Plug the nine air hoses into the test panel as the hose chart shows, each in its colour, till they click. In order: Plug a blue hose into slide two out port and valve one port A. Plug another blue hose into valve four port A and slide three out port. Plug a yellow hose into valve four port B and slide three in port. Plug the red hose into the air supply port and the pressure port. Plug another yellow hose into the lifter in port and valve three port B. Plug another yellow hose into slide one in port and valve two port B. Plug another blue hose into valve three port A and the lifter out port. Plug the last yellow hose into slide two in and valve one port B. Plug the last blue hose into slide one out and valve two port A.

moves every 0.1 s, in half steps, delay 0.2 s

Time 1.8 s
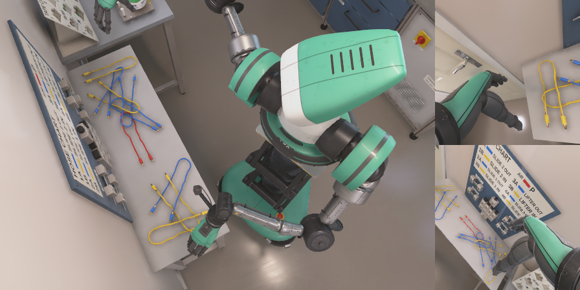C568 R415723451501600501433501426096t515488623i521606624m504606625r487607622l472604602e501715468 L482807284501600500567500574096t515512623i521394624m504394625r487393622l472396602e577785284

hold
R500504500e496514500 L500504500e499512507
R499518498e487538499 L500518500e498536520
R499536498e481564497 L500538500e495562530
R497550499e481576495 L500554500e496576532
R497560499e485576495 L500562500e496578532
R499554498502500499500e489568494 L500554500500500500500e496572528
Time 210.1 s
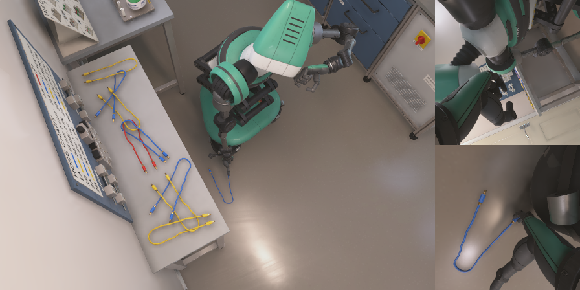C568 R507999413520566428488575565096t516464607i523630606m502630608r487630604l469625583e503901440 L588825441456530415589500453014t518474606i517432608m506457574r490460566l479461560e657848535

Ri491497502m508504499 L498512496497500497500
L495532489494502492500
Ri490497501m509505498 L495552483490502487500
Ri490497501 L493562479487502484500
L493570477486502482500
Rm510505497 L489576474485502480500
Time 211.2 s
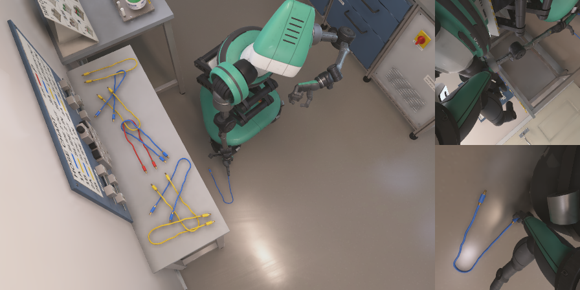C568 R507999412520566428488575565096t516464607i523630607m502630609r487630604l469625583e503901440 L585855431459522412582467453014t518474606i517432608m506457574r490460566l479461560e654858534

Ri487496501 L494540490
hold
Rm513506497
Ri486496501
Rm514506496 Li500499501
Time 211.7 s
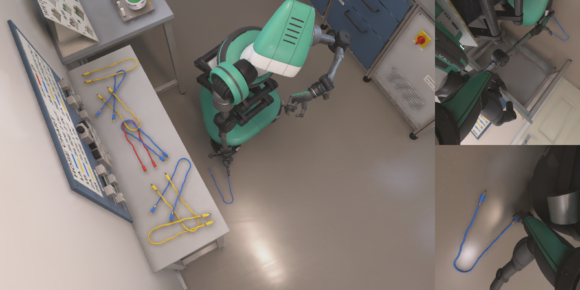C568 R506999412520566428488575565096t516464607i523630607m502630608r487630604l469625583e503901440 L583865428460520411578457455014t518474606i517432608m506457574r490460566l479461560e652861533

Lt507495503i499488507m499500508r500500502
Ri485495501 Lt532480503i501459509m498488534r499499521l501502506
Rm515506496 Lt546463495i511436494m498443550r495469550l495489533
Lt542449479i513441481m500393518r489417543l482451543
Ri484495501m516506496 Lt521457477i513467482m501405491r488400508l470418515
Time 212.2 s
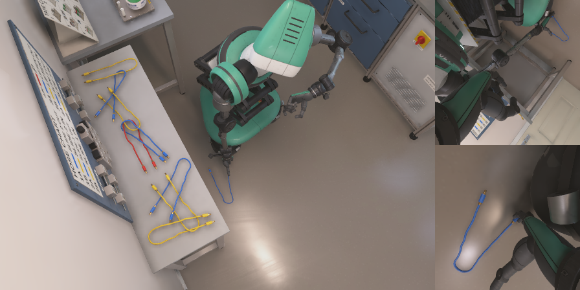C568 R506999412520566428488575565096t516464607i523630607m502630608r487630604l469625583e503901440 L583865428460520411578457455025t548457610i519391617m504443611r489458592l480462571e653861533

Lt504473483i508487488m502445473r492428481l476432492
Lt497489494i505494493m501483484r498472481l490465481
Ri483494501m517506496 Lt498495497m500494493r499489488l499489489
Lt499498499l500494494
Ll500496496
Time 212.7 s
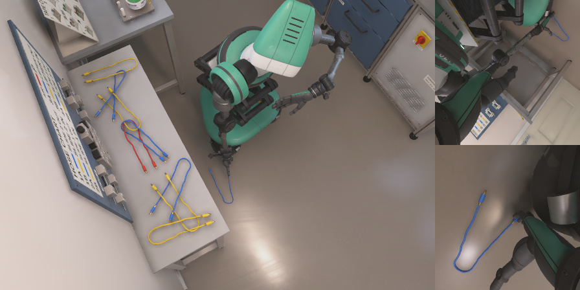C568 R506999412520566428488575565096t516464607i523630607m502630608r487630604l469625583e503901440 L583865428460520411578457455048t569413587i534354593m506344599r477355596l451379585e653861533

Rm518506496 L499508498498500496500i500503504m500501501r501506507l501505506
Ri482494501 L493546488490502487500i499508510m500507507r502512513l502509510
L486588477482504477500i499511512m500509509r502513514
Ri481493502m519505496 L481612471478504472500i499510509m500507506r502516513l503509508
L480616472477504471500i499509507m500506504r502519512l504513509
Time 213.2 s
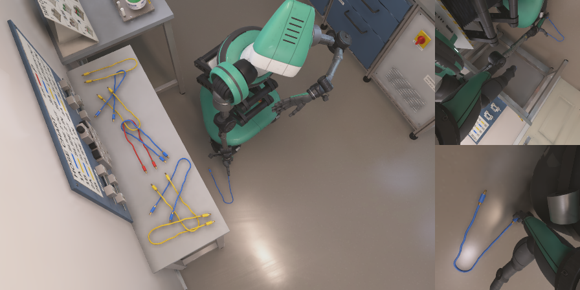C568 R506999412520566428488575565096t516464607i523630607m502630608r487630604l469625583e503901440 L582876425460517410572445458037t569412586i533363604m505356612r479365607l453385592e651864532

Rm520505495 L477620475476504469500i498516510m500505503r502521511l504516510
Ri480493501 L475622476476504469500i497522512m500506503r501511505l502508505
L473622477476504469500i498512507m500507503r501508503l502509504e468544490
Ri480493500m521506495 L472622479476504469500i498510504m500508503e464544487
Ri479493500 L471624482476504469500i499504502m500513504e461546488
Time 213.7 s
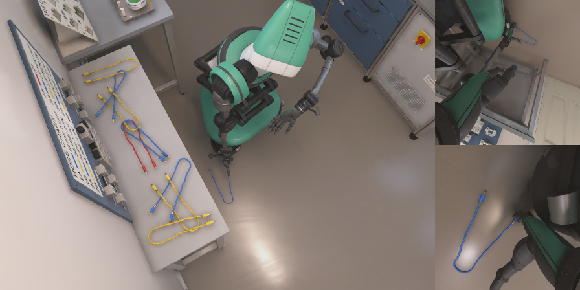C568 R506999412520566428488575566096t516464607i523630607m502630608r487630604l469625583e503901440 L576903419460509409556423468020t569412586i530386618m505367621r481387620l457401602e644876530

L471624482476502469500i500502501m500497498r500502501l500501500e453548487
Rm522506495 L469622482476502469500t498499500i500504502m500502501r500504501l501502501
L468618485478502468500t500501500i500501500m500507502r500500501l500501500
Ri478492501 L469616487479504470500r500499500
Ri478492500m523506494 L468614490480504472500t501501500m500506502
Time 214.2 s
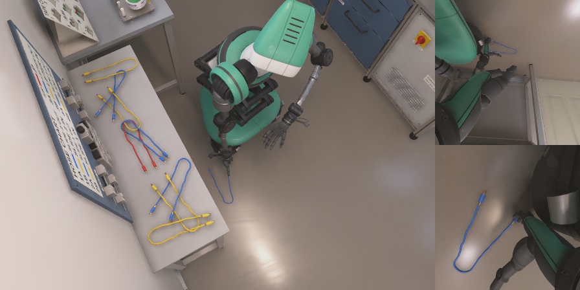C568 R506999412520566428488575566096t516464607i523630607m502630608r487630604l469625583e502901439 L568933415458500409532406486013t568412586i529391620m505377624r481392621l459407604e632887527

Ri477492500 L468610490480504472500
L465608493480502473500e408544492
Rm524506495 L467602494481502475500e406540491
Ri477492501e502500504 L468598496485502478500e414530479
L471592497492500486500
